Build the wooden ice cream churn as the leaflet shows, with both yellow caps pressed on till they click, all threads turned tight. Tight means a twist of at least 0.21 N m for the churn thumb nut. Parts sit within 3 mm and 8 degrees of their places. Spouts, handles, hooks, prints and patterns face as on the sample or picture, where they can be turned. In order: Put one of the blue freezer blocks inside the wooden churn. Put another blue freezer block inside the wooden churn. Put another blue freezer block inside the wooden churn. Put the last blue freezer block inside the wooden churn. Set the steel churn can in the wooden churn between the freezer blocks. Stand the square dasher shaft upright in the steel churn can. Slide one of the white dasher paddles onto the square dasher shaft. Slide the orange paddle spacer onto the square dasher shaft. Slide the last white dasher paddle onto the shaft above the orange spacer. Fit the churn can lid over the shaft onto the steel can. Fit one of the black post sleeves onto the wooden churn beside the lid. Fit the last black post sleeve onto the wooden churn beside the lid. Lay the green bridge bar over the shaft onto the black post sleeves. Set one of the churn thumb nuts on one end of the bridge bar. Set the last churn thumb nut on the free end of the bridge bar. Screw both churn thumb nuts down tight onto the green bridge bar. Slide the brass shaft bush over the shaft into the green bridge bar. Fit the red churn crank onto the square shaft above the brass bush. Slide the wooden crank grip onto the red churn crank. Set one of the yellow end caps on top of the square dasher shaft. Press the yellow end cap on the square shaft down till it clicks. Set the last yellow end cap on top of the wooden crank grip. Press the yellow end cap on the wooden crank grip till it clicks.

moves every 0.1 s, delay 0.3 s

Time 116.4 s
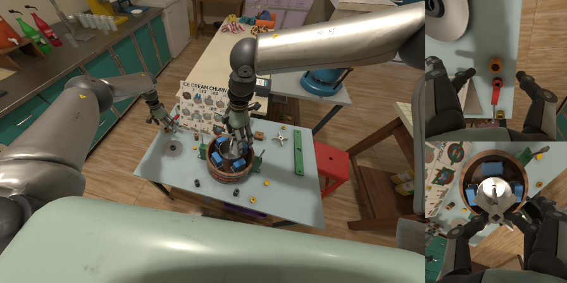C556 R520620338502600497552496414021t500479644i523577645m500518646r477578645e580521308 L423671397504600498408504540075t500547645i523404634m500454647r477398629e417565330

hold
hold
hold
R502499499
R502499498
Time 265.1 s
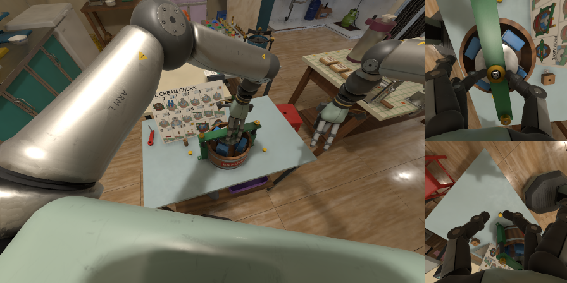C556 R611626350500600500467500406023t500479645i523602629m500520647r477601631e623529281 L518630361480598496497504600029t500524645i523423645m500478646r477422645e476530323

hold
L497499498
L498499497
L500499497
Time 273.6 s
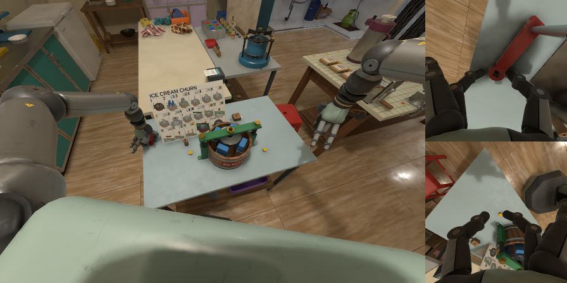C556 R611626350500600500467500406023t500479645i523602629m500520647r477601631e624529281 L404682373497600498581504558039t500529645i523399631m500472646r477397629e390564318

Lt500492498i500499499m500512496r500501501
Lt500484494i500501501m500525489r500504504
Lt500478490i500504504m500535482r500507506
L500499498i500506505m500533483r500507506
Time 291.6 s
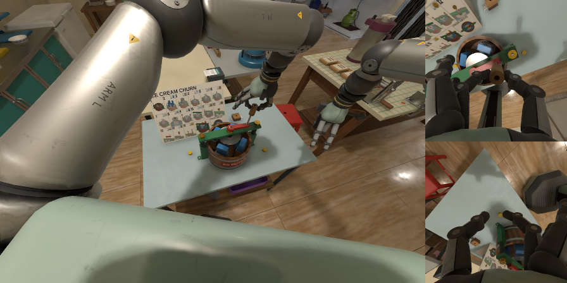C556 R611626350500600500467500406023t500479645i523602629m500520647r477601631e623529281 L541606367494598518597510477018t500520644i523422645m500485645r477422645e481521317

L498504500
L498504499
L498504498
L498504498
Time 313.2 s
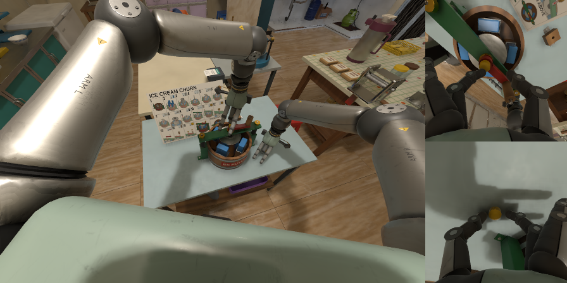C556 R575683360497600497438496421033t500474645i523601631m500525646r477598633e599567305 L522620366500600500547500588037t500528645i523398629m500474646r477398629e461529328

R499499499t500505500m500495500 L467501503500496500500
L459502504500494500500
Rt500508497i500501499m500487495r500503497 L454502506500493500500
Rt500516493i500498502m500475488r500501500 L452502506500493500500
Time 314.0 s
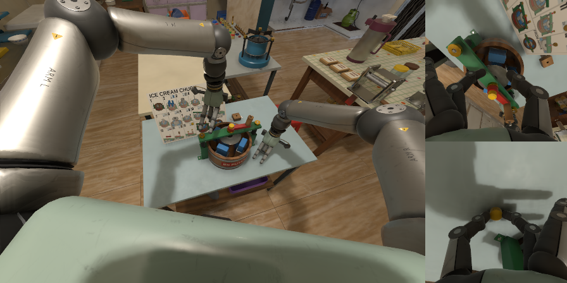C556 R575683360497600497438496421018t500481645i523600632m500517646r477597634e599567305 L497622369500600500537500593037t500528645i523398629m500474646r477398629e437529330

R500473499500500501500i500496503r500495503 L451502506500490500500e469500492
R500463499500499501500i500496502r500497502 L451502506500490500500
R498457499499498501500i500496503r500496502 L451502505500491500500
R496451500499497502500i500497502r500495503 L450502506500491501500
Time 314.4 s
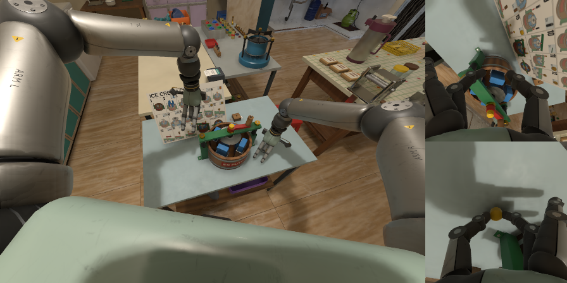C556 R575679360498600497438496421017t500482644i523591638m500517646r477592638e601564305 L475623372500600500523500597037t500528645i523398629m500474646r477398629e421529328

R492449500499497502500i500497502r500496502 L451502506500492501500
R489448501499497502500i500501499r500496502 L452502506500493500500
R485449502499496502500e494471501 L455502505500493500500
R480451503499496502500r500497501 L462501504500495501500
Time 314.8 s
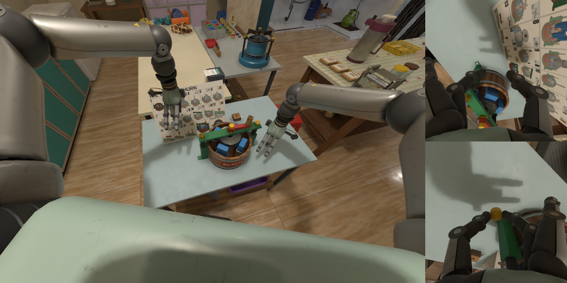C556 R574661360496600497441495420017t500482644i523588641m500517646r477586641e605553303 L454624375500600500508500600037t500528645i523398629m500474646r477398629e406530324

R477453503499496502500 L470501503500497501500
R474455503499496502500r500497501e482473505 L479500502
R471454504499496502500r500497501e476469506 L487500500
R470456505499497502500e474473506 L493499500
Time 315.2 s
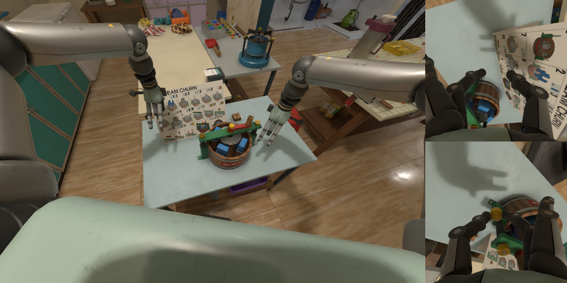C556 R567638361493600496446492416017t500482644i523585643m500517646r477582643e605540302 L435625378500600500499500600037t500528645i523398629m500474646r477398629e397532319

R470460505499497502500e471473505 L498499499
R472469504e472478505
R474478504500498501500
R480493503
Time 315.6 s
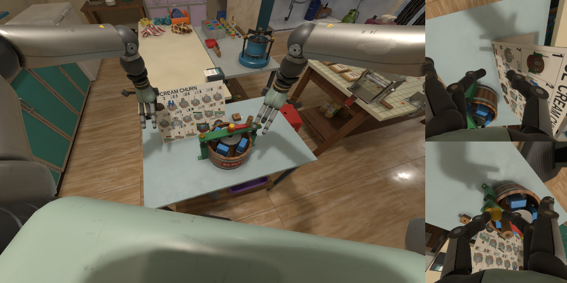C556 R555619363490599494451490414017t500482644i523585643m500517646r477578645e596528304 L428626379500600500497500600037t500528645i523398629m500474646r477398629e394533318

R487503501
R495507500
R499507499
R501504498
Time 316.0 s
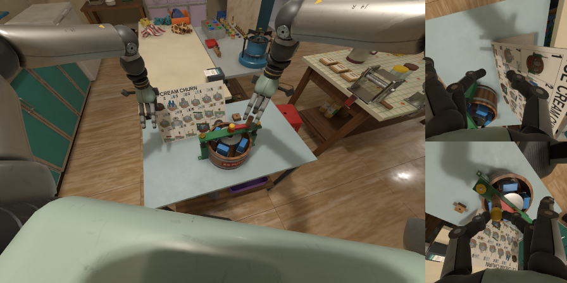C556 R544610366489599493453489412017t500482644i523585643m500517646r477578645e587522306 L428626379500600500497500600037t500528645i523398629m500474646r477398629e394533318

hold
hold
hold
hold
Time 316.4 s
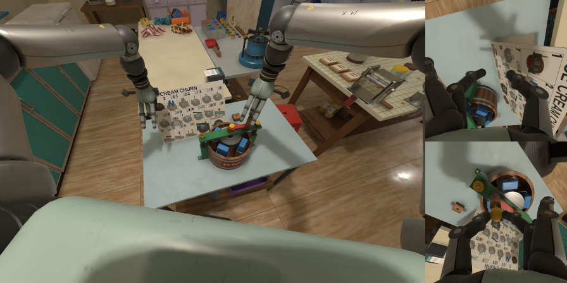C556 R542613366489599493453489412017t500482644i523585643m500517646r477578645e586523307 L428626379500600500497500600037t500528645i523398629m500474646r477398629e394533317

R502500499 L502499499
R503500498
L502499499
hold
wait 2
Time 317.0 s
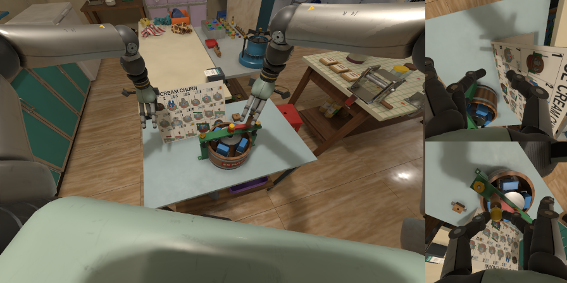C556 R543613366489599493453489412017t500482644i523585643m500517646r477578645e587524307 L428626379500600500497500600037t500528645i523398629m500474646r477398629e394533318

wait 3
R501502499
R501505498500500501500
R501506498
R501505498
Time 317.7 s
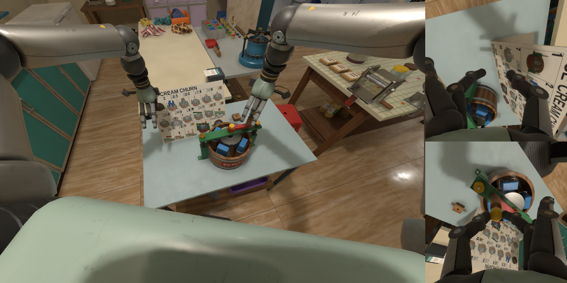C556 R543613366489599493453489412017t500482644i523585643m500517646r477578645e587523307 L428626379500600500497500600037t500528645i523398629m500474646r477398629e395533318

R500504498
R500503498
R500503498
R500503499
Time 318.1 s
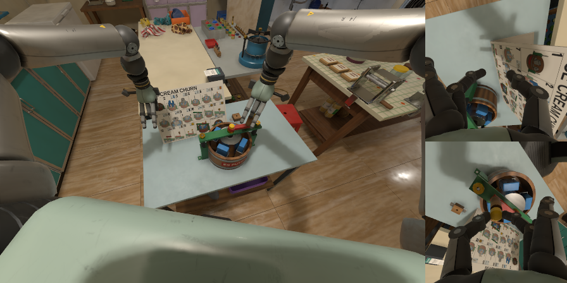C556 R543615366488599493453488412017t500482644i523585643m500517646r477578645e587525307 L428626379500600500497500600037t500528645i523398629m500474646r477398629e394533318

R501502499
hold
hold
Rt500516493i500503498m500474488
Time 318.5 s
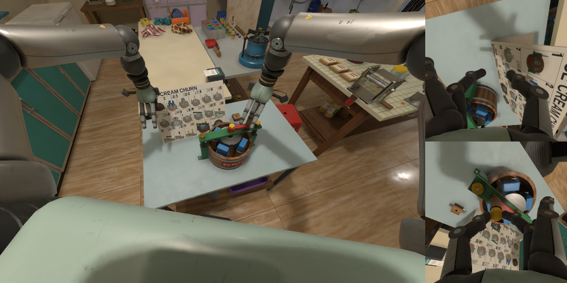C556 R542617366488599493453488412017t500482644i523585643m500517646r477578645e587526307 L428626379500600500497500600037t500528645i523398629m500474646r477398629e395533318

Rt500506498i500501499m500491497
Rt500499500i500501500m500500501
Rm500501500
Rt500499500i500502499
Rt500499500m500500499
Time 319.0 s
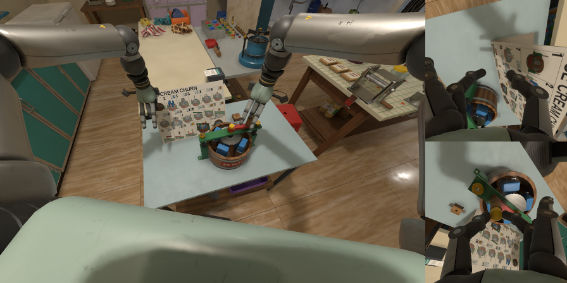C556 R542617366488599493453488412019t500481644i523583644m500518646r477578645e587526307 L428626379500600500497500600037t500528645i523398629m500474646r477398629e395533318

Rt500497500i500503498m500502500r500504498
Rt500492500i500508495m500507500r500511494
Rt500493500i500507496m500507500r500517491
Ri500511492m500505500r500516490
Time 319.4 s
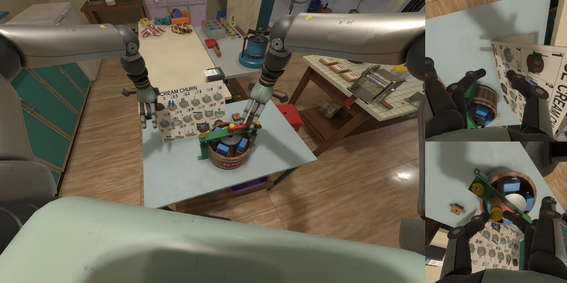C556 R543617366488599493453488412022t500480645i523585643m500520646r477578645e587526307 L428626379500600500497500600037t500528645i523398629m500474646r477398629e395533318

Ri500507495m500502500r500512492
Ri500508494
R500498498i500507494r500507494
R501494498r500504496
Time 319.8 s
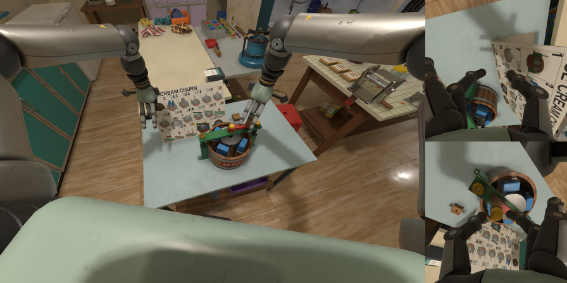C556 R543617366488599493453488412035t500473645i523593637m500526646r477596635e587526307 L428626379500600500497500600037t500528645i523398629m500474646r477398629e395533318

R502490499i500504496r500504497
R504490503
R505492506
R507495509i500502498
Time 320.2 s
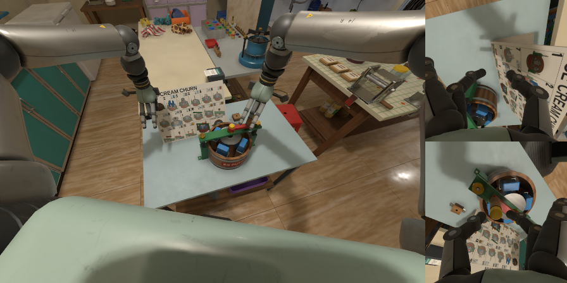C556 R543616366488599493453488412036t500472645i523599632m500526646r477601631e587526307 L428626379500600500497500600037t500528645i523398629m500474646r477398629e395533318

R507497510
R506501508
R504503504i500503498
R502503501
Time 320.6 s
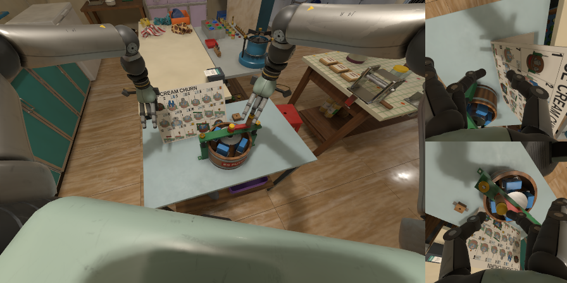C556 R545613369488599493453488412036t500472645i523598633m500526646r477602629e585524307 L428626379500600500497500600037t500528645i523398629m500474646r477398629e395533318

R501503499i500504496
R501504498i500504497
R502505498
R502508498
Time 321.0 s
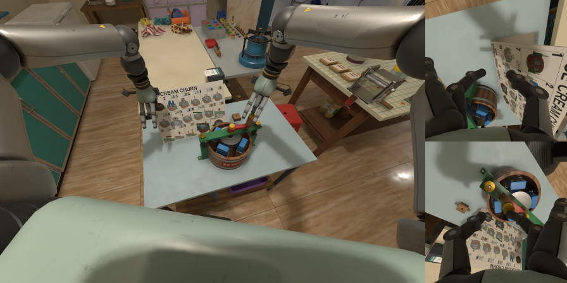C556 R546614372488599493453488412036t500472645i523599632m500526646r477602629e583525308 L428626379500600500497500600037t500528645i523398629m500474646r477398629e395533318

R501510498m500501501
R501513498m500502502
R500515499
R501515499m500503504
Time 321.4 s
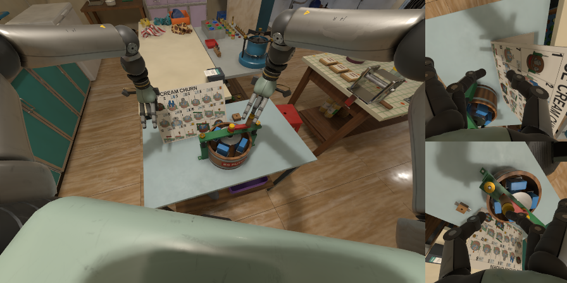C556 R546615372488599493453488412035t500472645i523602629m500525645r477602629e584526309 L428626379500600500497500600037t500528645i523398629m500474646r477398629e395533318

Rm500504505
Rm500505506
R502513500
R502509499m500506507
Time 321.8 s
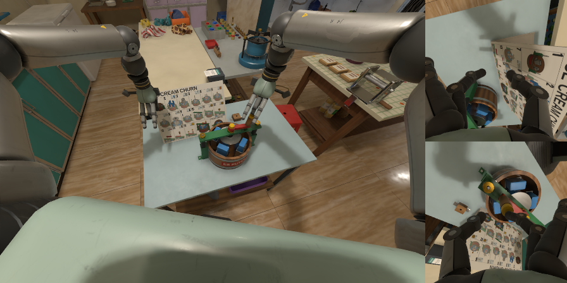C556 R546616372487599492453487413034t500472645i523602629m500524643r477602629e583527311 L429626380500600500497500600037t500528645i523398629m500474646r477398629e395533319

R502505499
R502502499m500507506
R501500498
R500499497
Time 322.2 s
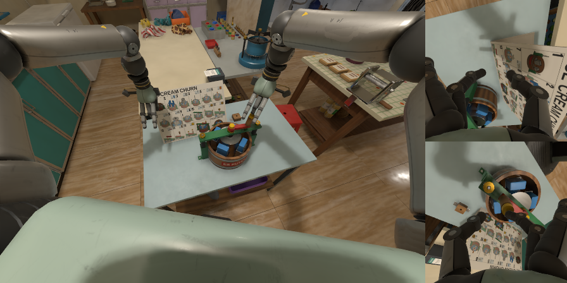C556 R546615372487599492453487413034t500472645i523602629m500524646r477602629e583527310 L429626380500600500497500600037t500528645i523398629m500474646r477398629e395533319

R499498497
R499497497m500506501
R500496498m500505500
R501495498m500503499
